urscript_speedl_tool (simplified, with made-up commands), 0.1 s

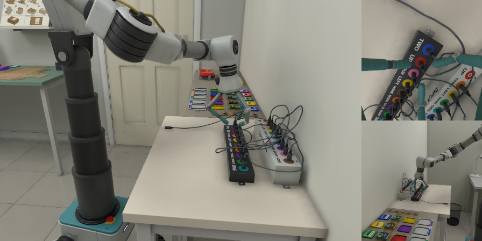R 205 381 867, 20 98 -2, 98 -20 -10, 51, tips 0 -29 168, 26 15 168, -31 18 168. Base. Camera 426, 0 38 93, 100 0 0

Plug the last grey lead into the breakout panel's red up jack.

speedl(in_tool([0.013, -0.023, -0.147, 0.00, 0.00, 0.00]), a=5)
rq_move(184)
set_thumb([0.000, 0.000, 0.000])
set_index([-0.010, -0.018, 0.002])
set_middle([0.023, -0.004, 0.000])
set_base([0.000, 0.000, 0.00])
